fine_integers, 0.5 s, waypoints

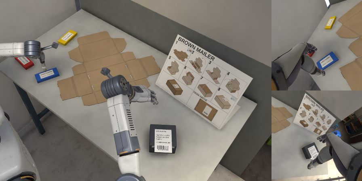R 579 -102 294, 0 0 -100, 100 0 0, 96, tips 15 -12 123, 21 106 124, 4 106 125, -13 107 122, -28 104 102. L 379 502 119, 1 0 -100, -21 -98 0, 87, tips 15 4 124, 21 -98 125, 4 -98 125, -12 -99 122, -28 -99 105. Base. Camera 206 -643 1219, 34 51 -79, 83 -55 0
57923,-10157,29351,-22208,-22212,-4,9600,1495,-1202,12307,2111,10564,12424,395,10632,12533,-1254,10667,12163,-2813,10436,10223,37889,50193,11895,31228,-3252,91,8742,1523,430,12448,2097,-9835,12546,410,-9788,12524,-1241,-9901,12158,-2819,-9916,10510,0,0,0

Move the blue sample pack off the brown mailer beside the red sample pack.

57945,-10170,29340,-22211,-22212,4,9600,1492,-1200,12307,2112,10562,12425,393,10631,12533,-1256,10666,12164,-2814,10435,10224,37029,51208,10900,31388,-1921,-22,8790,1538,468,12441,2093,-9855,12542,409,-9808,12523,-1244,-9881,12161,-2814,-9918,10551,-4,6,2
